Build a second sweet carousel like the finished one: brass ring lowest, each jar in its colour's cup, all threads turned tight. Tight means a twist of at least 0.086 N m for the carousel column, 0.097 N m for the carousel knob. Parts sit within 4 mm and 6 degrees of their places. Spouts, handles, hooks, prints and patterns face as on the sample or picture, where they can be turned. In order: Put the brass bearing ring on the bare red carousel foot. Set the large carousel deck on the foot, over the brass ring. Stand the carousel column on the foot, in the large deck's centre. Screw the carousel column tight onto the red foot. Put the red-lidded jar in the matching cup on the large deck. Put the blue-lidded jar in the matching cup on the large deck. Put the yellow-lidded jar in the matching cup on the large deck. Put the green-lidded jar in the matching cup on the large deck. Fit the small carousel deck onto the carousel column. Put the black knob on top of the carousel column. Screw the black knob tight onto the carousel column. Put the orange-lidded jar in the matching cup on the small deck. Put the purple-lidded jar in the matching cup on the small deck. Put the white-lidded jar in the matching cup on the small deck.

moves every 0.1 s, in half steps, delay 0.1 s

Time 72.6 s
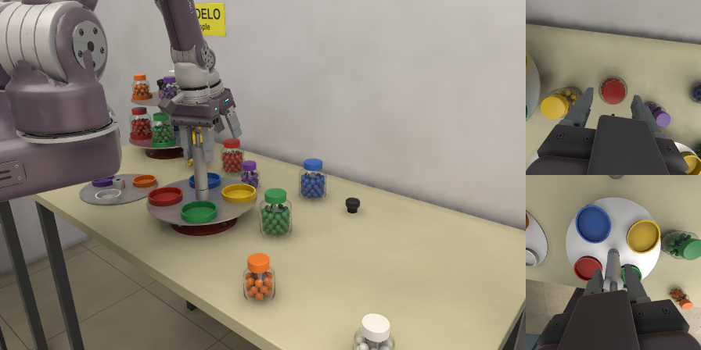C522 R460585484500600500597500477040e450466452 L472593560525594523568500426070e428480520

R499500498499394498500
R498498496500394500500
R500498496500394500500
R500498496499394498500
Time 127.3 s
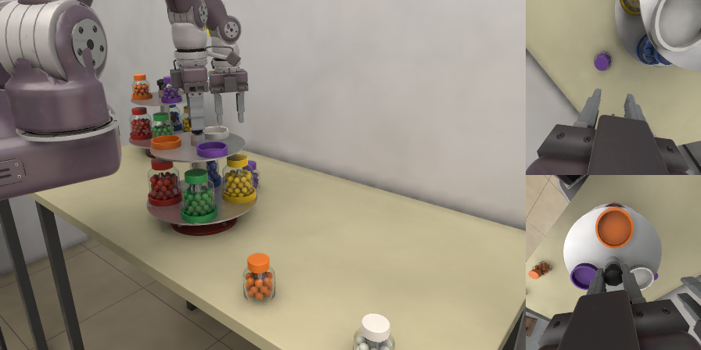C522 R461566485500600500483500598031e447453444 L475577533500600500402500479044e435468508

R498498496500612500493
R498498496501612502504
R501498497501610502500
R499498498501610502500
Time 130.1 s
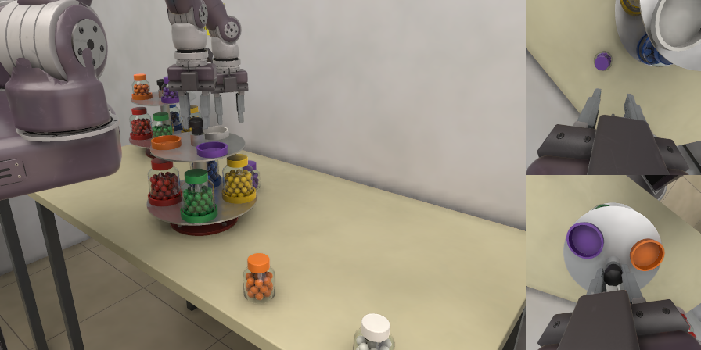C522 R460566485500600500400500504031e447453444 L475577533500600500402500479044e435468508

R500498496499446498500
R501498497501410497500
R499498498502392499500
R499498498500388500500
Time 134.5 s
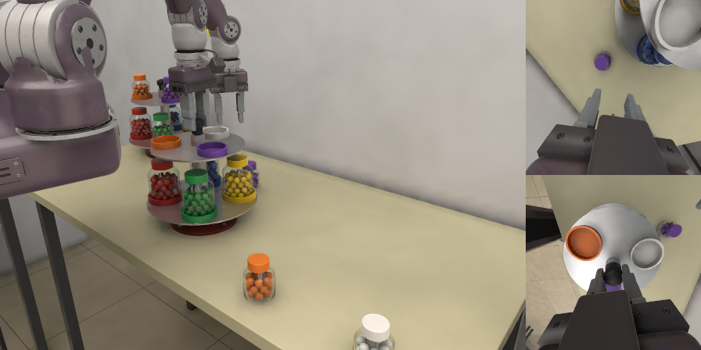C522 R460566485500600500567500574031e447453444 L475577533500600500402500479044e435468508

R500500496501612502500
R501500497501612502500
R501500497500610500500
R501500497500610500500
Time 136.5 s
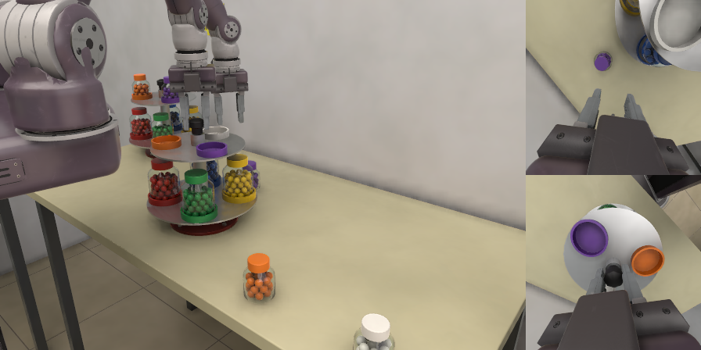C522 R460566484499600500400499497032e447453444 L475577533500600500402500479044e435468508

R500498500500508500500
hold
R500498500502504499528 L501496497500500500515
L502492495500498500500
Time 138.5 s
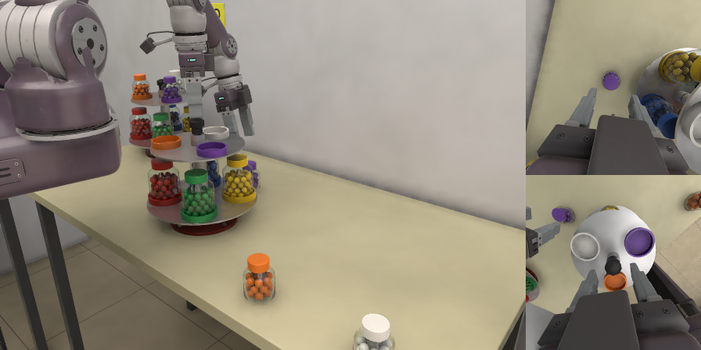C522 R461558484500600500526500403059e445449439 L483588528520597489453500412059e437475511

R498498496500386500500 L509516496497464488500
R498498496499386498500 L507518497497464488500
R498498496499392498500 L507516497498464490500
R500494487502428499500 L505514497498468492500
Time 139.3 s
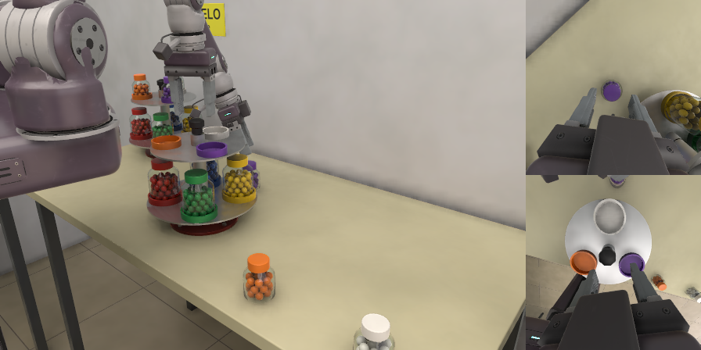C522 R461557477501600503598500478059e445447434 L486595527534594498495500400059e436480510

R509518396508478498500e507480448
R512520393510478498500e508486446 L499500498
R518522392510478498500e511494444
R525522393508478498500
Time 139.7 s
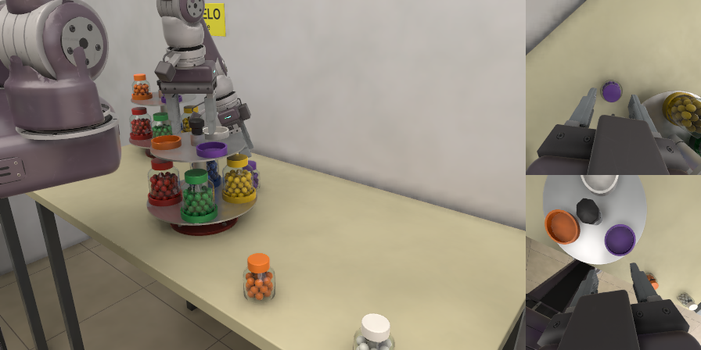C522 R464561456500599511600501494059e446442423 L486597527534594498495500400059e437482510

R535524395508476498500
R544524400508478498500e518520443
R553524405508478498500
R562524411508478498500 L500500500500498500500
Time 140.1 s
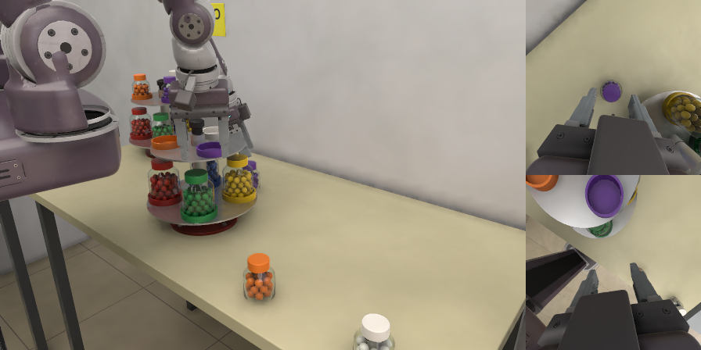C522 R471566435497598519599501510059e448445409 L486597527534594498495500400059e437482510

R568526418509478500500
R567536422507478501500e571538467
R565548426507478501500
R555568439507478501500
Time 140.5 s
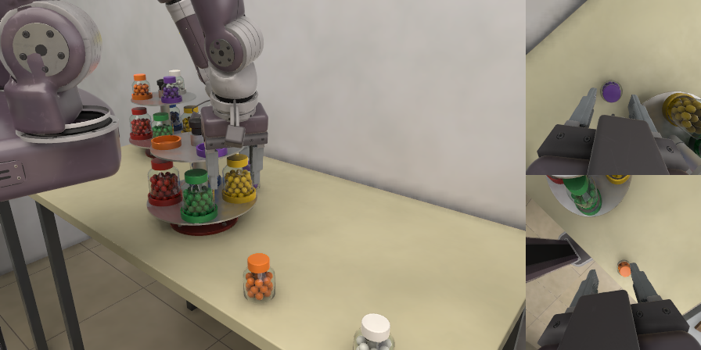C522 R485573419492596526596500527059e458453401 L486597527534594498496500400059e437482510

R542582452507478501500
R526586470507480501500
R513578485507482501500
R502558495 L496498500
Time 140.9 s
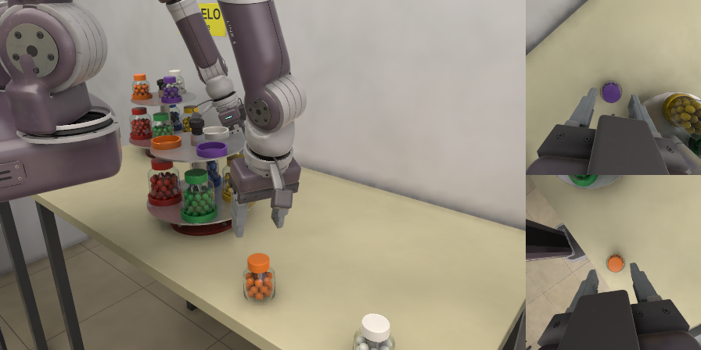C522 R493589410486594530591500541059e474468394 L486597527534594498496500400059e437482510

R499538498500496500500
R500518500
R498506501
hold
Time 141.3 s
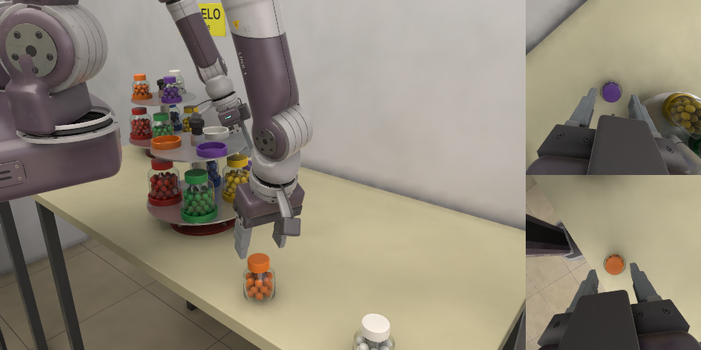C522 R494596410484594531589500545059e480476393 L486597527534594498496500400059e436482510

R498500501
hold
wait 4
R496498502 L496498502
hold
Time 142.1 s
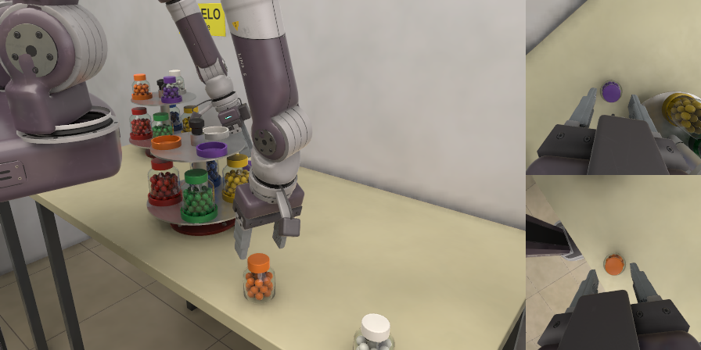C522 R494597410484594531590500545059e480477393 L486597527534594498496500400059e437482510

hold
hold
R496510502
R495522504
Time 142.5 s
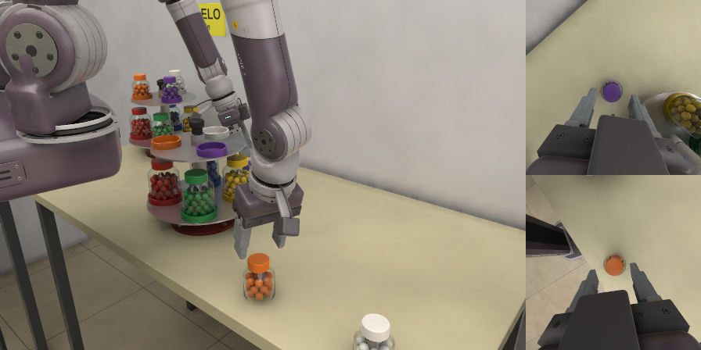C522 R494597410484594530590500545059e480477393 L486597527534594498496500400059e436482510

R494536507
R495542509
R495536509
R495524504
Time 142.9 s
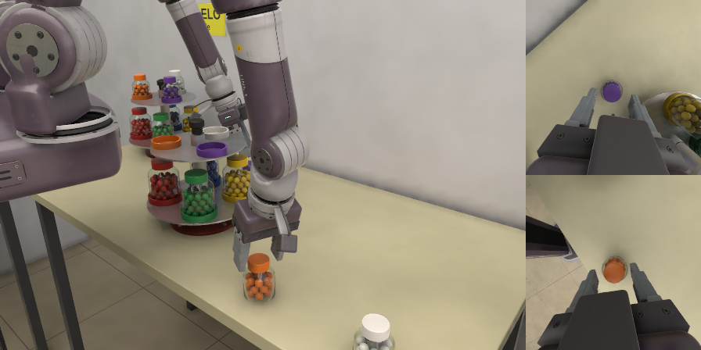C522 R493605412484594531590501545059e482483394 L486597527534594498496500400059e436482510

R496510502
hold
hold
R498498501500500500460
R498498501500500500460
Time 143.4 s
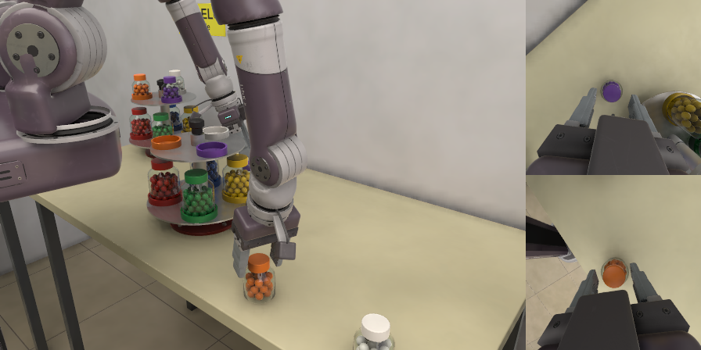C522 R492607412484594530590500545059e482486395 L486597527534594498496500400059e436482510

R497498499500500500460
R497498499502500499490
R497498499502500499490
R498498501499500498490
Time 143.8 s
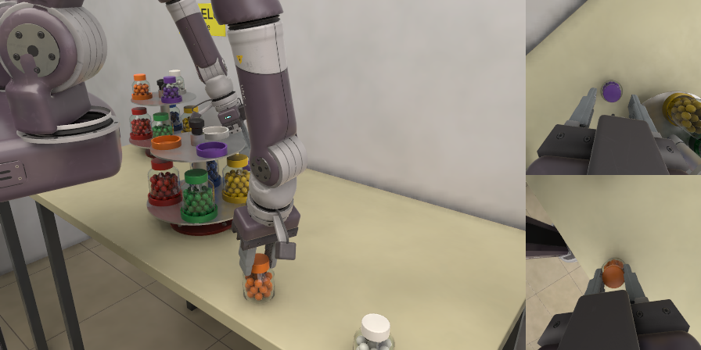C522 R492607413484594531590500545036e482486395 L486597527534594498496500400059e436482510

R498496501
R498484501500500500500
R497470499
R497450499
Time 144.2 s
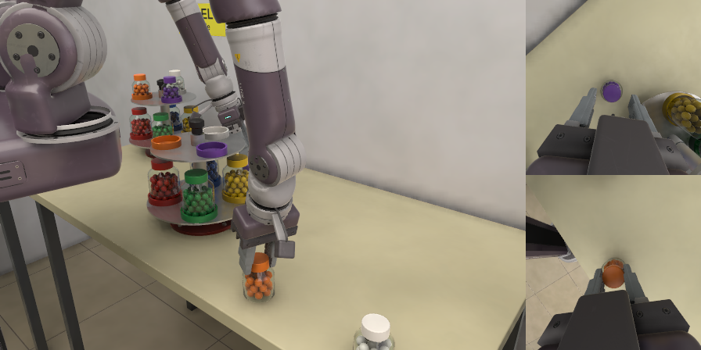C522 R493606413485594531590500545036e482485395 L486597527534594498496500400059e436482510

R496432502
R492412506
R483400510
R473396517501502502500
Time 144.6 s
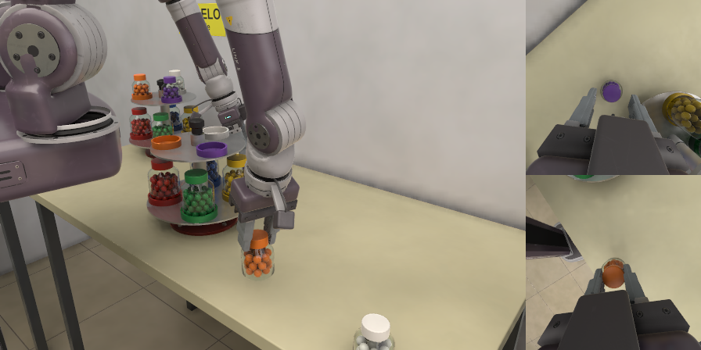C522 R492593413485594531590500544036e476473395 L486597527534594498496500400059e436482510

R462398527e436418514 Le499500498
R447410538501502502500
R436422547501502502500
R425442557503502501500
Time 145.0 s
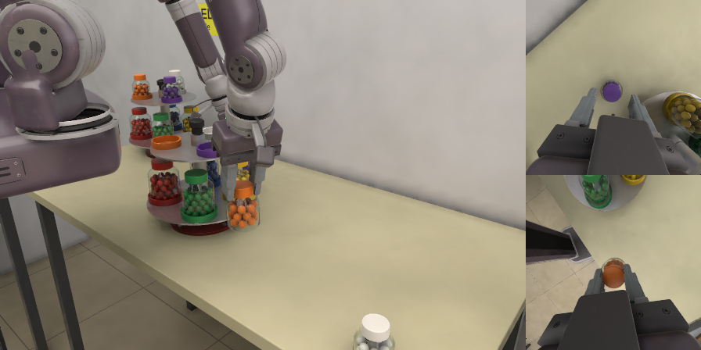C522 R485572418486594530590500543036e462456398 L486597527534594498496500400059e436482510

R417456563503502501500
R415466568
R419470573502502504500
R427472580502502504500
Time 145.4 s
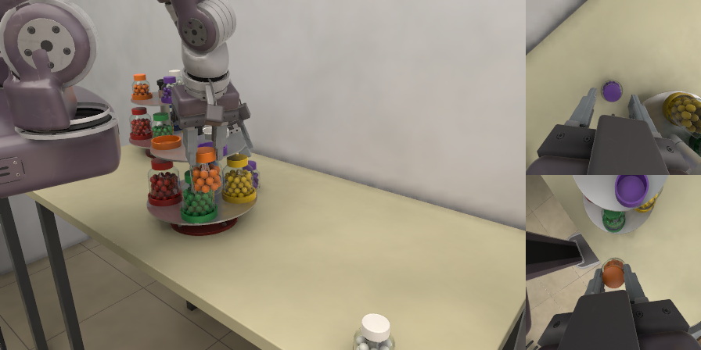C522 R469563430487594530591499541036e447446402 L486597527534594498496500400059e436482510

R431470585504504503500
R437470591
R445470596
R456470600503502501500
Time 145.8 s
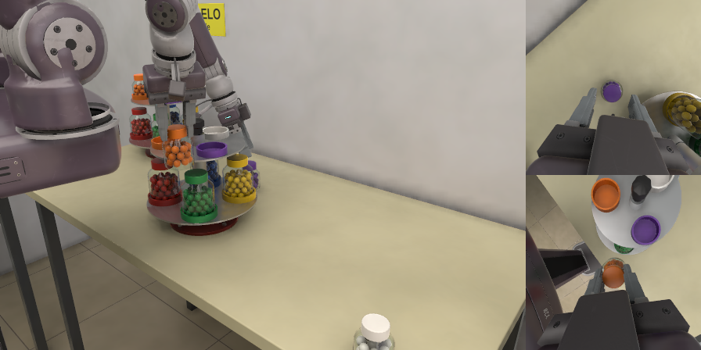C522 R455557448487594531592500539036e440441406 L486597527534594498496500400059e436482510

R462470604503504501500
R467472604
R468478601504502503500
R472488588
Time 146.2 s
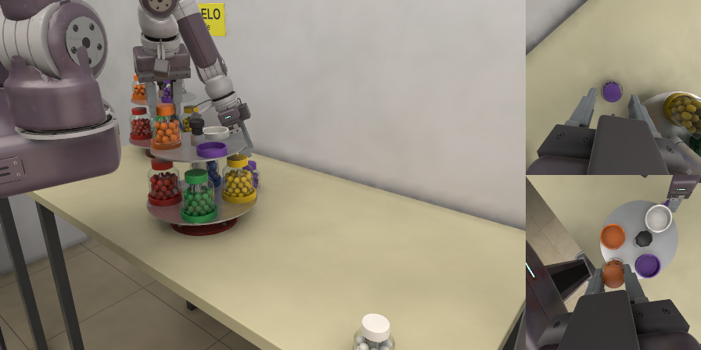C522 R447552468488594531593500537036e440439416 L486597527534594498496500400059e436482510

R478498572503502501500
R486508546
R492516521
R496512506
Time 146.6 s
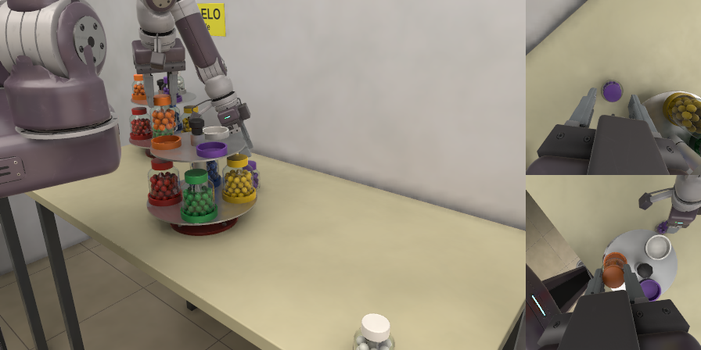C522 R443552483488594532593500536036e439441426 L486597527534594498496500400059e436482510

hold
hold
hold
hold
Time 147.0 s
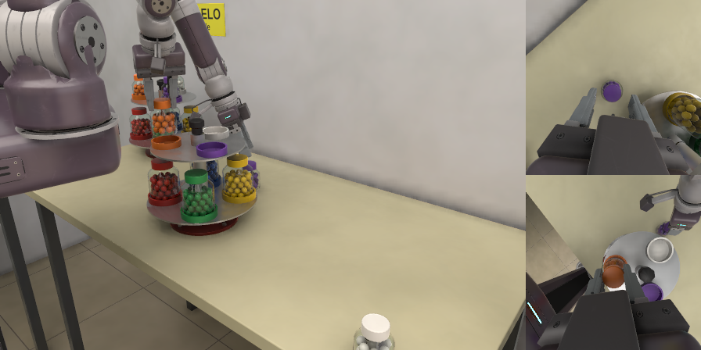C522 R442554484488594532593500536036e440442428 L486597527534594498496500400059e436482510

R501510497 L501512497
R501520497 L501526497
R502524499 L504538498
R500522500 L505544497
R498520496 L505538497
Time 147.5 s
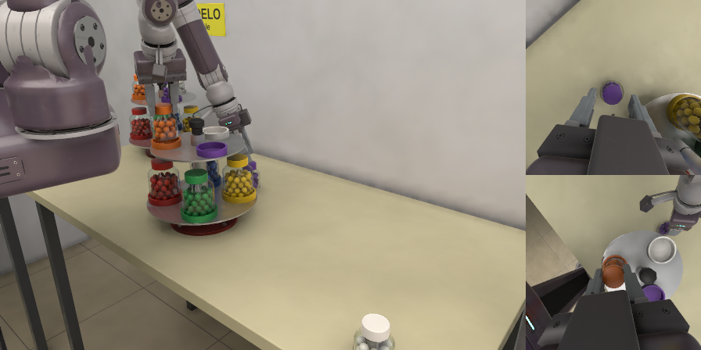C522 R443557484488594532593500536036e440444429 L486602527534594498496500400059e437486510

R498514496 L504524498
R498508496 L502510499
hold
hold
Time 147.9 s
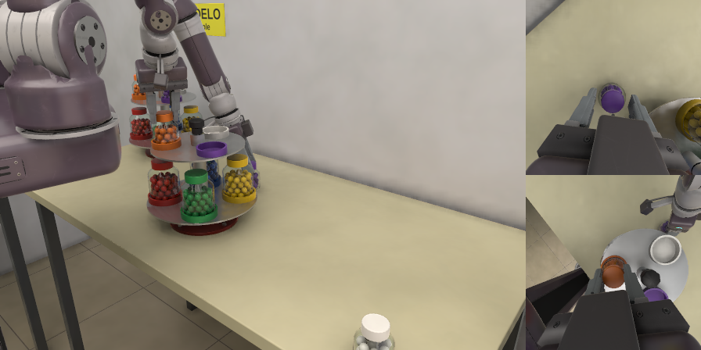C522 R443561484488594532593500536036e441447431 L487608527534594498496500400059e439492511

hold
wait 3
L500498496
hold
L499498498
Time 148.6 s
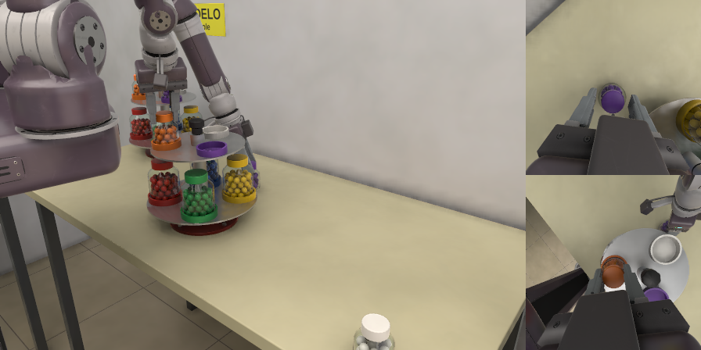C522 R443561484488594532593500536036e441447431 L487608527534594498496500400059e439493511

hold
hold
R497500499500500500523 L499498498500500500460
L499498498500500500460
L499498498500500500460
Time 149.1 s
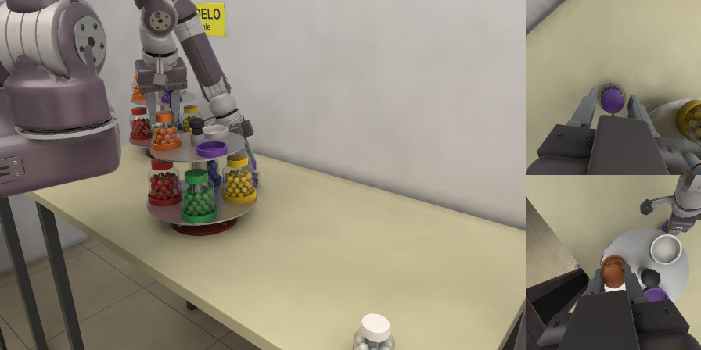C522 R443561484488594532593500536045e441447431 L487608527534594498496500400041e439493511

hold
R499490498
R501474497
R508462485497504499500 L499492498
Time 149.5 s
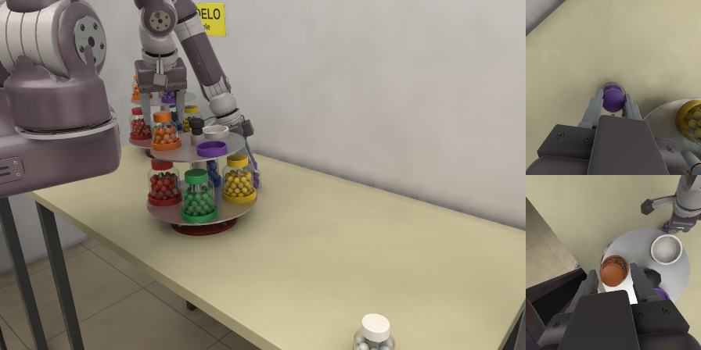C522 R443561484488594532593500536059e440447431 L488608527534594498496500400036e439492511

R522458468493510499500 L499480498
R540474444489518496500 L499462498
R557504423485526496500 L496444497
R564526411483530497500 L498422496500502500500
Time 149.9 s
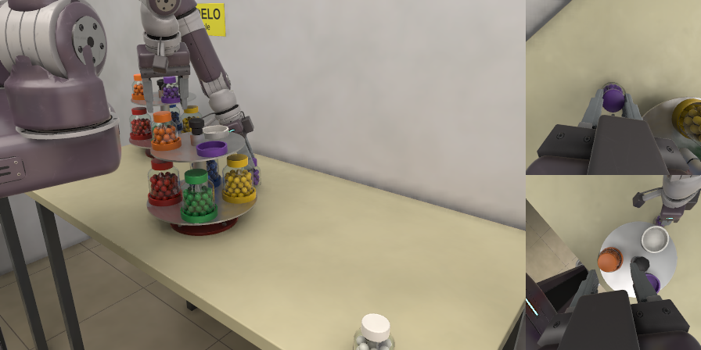C522 R448553478491595529595500530059e441440425 L488604527534594498496500400036e438489510

R566536405483532497500 L498404496500504500500
R566538405483532497500 L499396494500506500500
R566538405483532497500 L500392491500508500500
R566538405484532499500 L501392482500508500500
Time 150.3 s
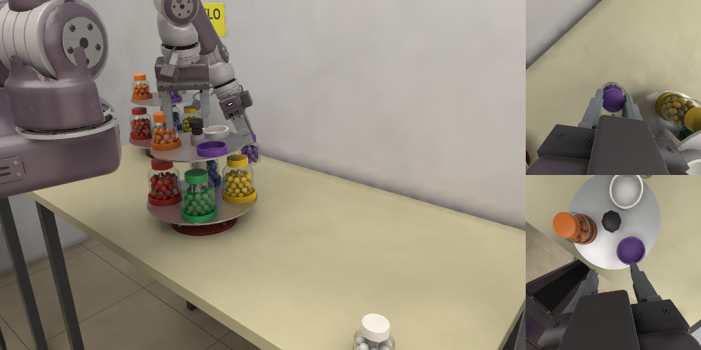C522 R461559460498598520600501508059e447440422 L487586527535594498493500400036e435473508

R566538405486532498500 L501394473501508502500
R564540406488532499500 L504402456501510502500
R564540406491532500500 L509412439500510500500
R564538406491532500500 L511432420498508501500
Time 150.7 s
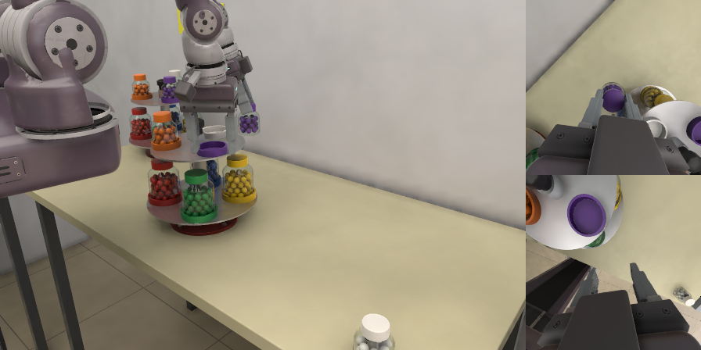C522 R475567442501599511599501486059e458444420 L488565522534594496487501401036e428457502

R563538407493532499500 L510456403498508501500
R563538409496532497500 L504474395498510501500
R563538409501532497500 L490478392499510498500
R562536410503532496500 L471480394499510498500
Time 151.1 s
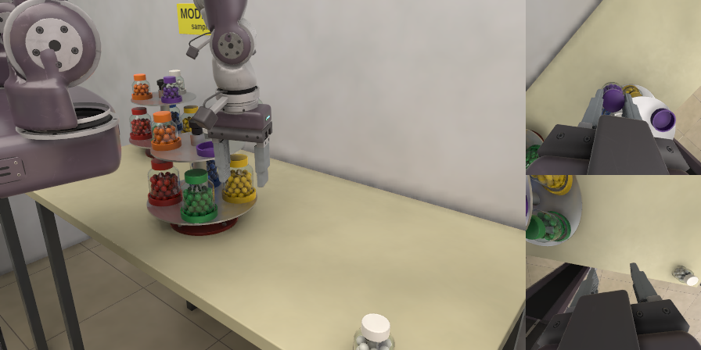C522 R489574424502600507593501464059e470450412 L490555503533594494481500402036e425450491

R560534410502532495500 L452480401498508501500
R562534411504532494500 L439484411498508501500
R564534415506532493500 L432486419498510501500
R566534414507532490500 L433496432498508501500
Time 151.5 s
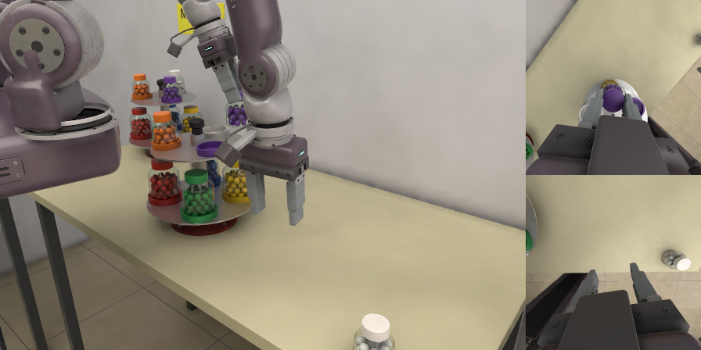C522 R503582406505599510582501443059e477459399 L482551483534594492476501403036e418444480

R566534414508532488500 L441506444498506501500
R566534414509534487500 L457516460498506501500
R568532413510534484500 L477520480
R563530418508530485500 L492516493
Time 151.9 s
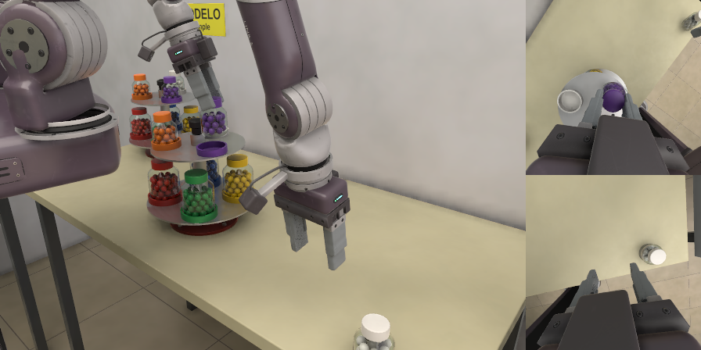C522 R517589388515598515567501426059e480469386 L471552471533594490471500404036e411441475

R557526427507526486500 L496508500
R544520442505522487500 L496502502
R530512460502516490500
R518506476501510493500
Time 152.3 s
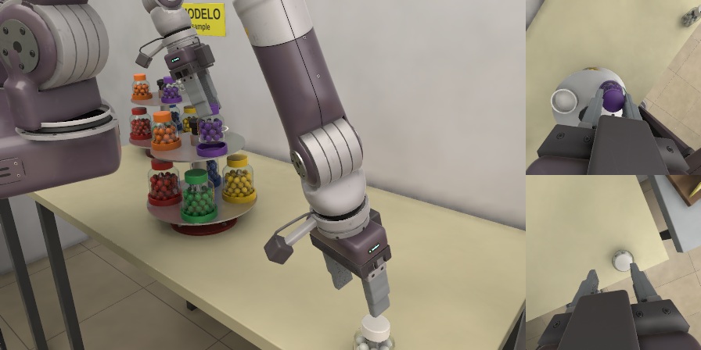C522 R530595374526595517552501415059e482480376 L470554469532594490470500405036e412442475

R507502490
R500500496
hold
hold
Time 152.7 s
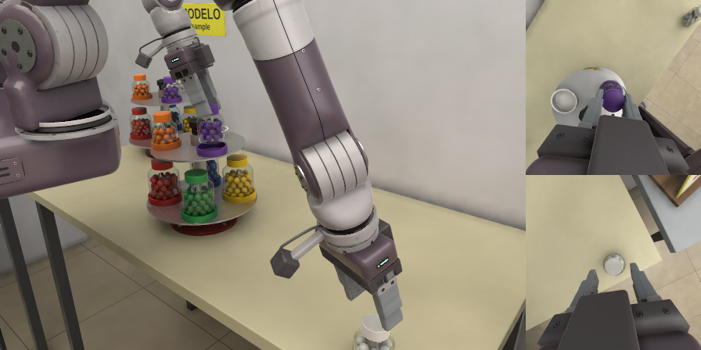C522 R532597371530594517548500412059e482482375 L470554470533594490470500405036e412443475

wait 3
L495498503
hold
hold
L496500502
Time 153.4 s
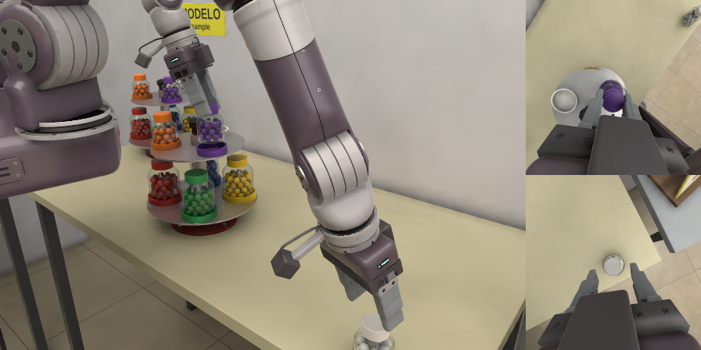C522 R532597370530594517548500412059e482482375 L470554470533594490470500405036e411442475

hold
R496500502
R500510504 L497508504
R501522506 L495516504
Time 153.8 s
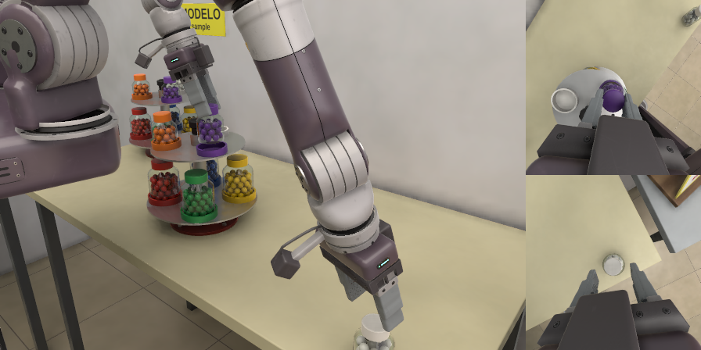C522 R532597370530594517548500412059e482482375 L470555470533594490470500405036e411443475

R503536507 L495522504
R505542506 L496522502
R504536505 L498520501
R502524504 L498516501
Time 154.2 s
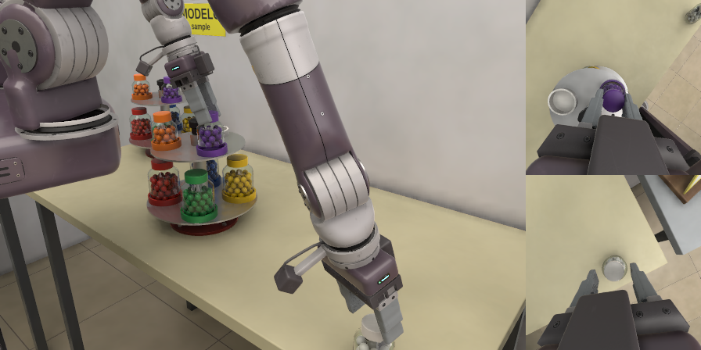C522 R533604372530594517548500412059e484489375 L470559470533594490470500405036e413446475

R499510503
hold
hold
L496500500
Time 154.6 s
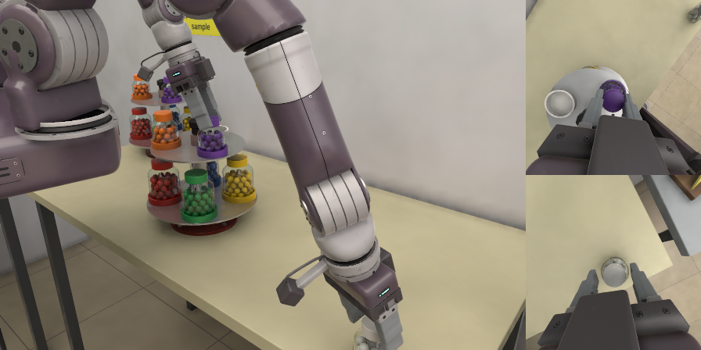C522 R534608372530594517548500412059e485492375 L470561470533594490470500405036e413448476

hold
hold
R498498501500500500460 L496502500500500500524
R498498501500500500460
